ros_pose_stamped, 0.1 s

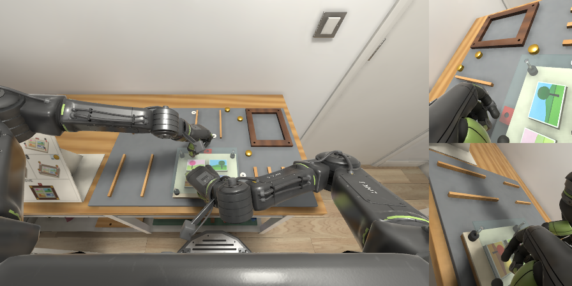R 280 49 63, 9 5 -99, 77 63 11, 15, tips 18 26 107, 17 67 107, 6 44 75, -10 41 66, -21 39 59. L 428 49 62, -9 3 -100, -74 66 9, 14, tips 17 -26 107, 17 -67 108, 6 -43 74, -10 -40 66, -21 -39 60. Base. Head 0 54. Camera 96 1 570, 59 0 -81, 0 -100 0
right_pose: {position: {x: 0.2801, y: 0.0490, z: 0.0628}, orientation: {x: 0.425, y: 0.903, z: 0.043, w: 0.031}}
right_gripper: {position: 0.0147}
right_thumb: {thumb_x: 0.0175, thumb_y: 0.0258, thumb_z: 0.1067}
right_index: {index_x: 0.0174, index_y: 0.0674, index_z: 0.1075}
right_middle: {middle_x: 0.0063, middle_y: 0.0436, middle_z: 0.0747}
right_ring: {ring_x: -0.0096, ring_y: 0.0405, ring_z: 0.0664}
right_little: {little_x: -0.0214, little_y: 0.0390, little_z: 0.0594}
left_pose: {position: {x: 0.4281, y: 0.0492, z: 0.0624}, orientation: {x: 0.410, y: -0.911, z: -0.033, w: 0.034}}
left_gripper: {position: 0.0143}
left_thumb: {thumb_x: 0.0169, thumb_y: -0.0261, thumb_z: 0.1065}
left_index: {index_x: 0.0172, index_y: -0.0675, index_z: 0.1075}
left_middle: {middle_x: 0.0061, middle_y: -0.0433, middle_z: 0.0743}
left_ring: {ring_x: -0.0099, ring_y: -0.0404, ring_z: 0.0661}
left_little: {little_x: -0.0214, little_y: -0.0394, little_z: 0.0597}
base: {forward: 0.0000, left: 0.0000, turn_left: 0.000}
head: {pan: -0.002, tilt: 0.942}

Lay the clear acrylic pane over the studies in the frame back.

right_pose: {position: {x: 0.2841, y: 0.0484, z: 0.0560}, orientation: {x: 0.426, y: 0.903, z: 0.044, w: 0.034}}
right_gripper: {position: 0.0000}
right_thumb: {thumb_x: 0.0135, thumb_y: 0.0319, thumb_z: 0.1036}
right_index: {index_x: 0.0173, index_y: 0.0670, index_z: 0.1076}
right_middle: {middle_x: 0.0062, middle_y: 0.0437, middle_z: 0.0750}
right_ring: {ring_x: -0.0096, ring_y: 0.0406, ring_z: 0.0666}
right_little: {little_x: -0.0212, little_y: 0.0390, little_z: 0.0593}
left_pose: {position: {x: 0.4240, y: 0.0476, z: 0.0534}, orientation: {x: 0.406, y: -0.913, z: -0.033, w: 0.035}}
left_gripper: {position: 0.0111}
left_thumb: {thumb_x: 0.0179, thumb_y: -0.0253, thumb_z: 0.1065}
left_index: {index_x: 0.0190, index_y: -0.0593, index_z: 0.1037}
left_middle: {middle_x: 0.0060, middle_y: -0.0433, middle_z: 0.0736}
left_ring: {ring_x: -0.0099, ring_y: -0.0404, ring_z: 0.0662}
left_little: {little_x: -0.0208, little_y: -0.0395, little_z: 0.0591}
base: {forward: -0.0001, left: -0.0001, turn_left: 0.000}
head: {pan: 0.000, tilt: 0.941}
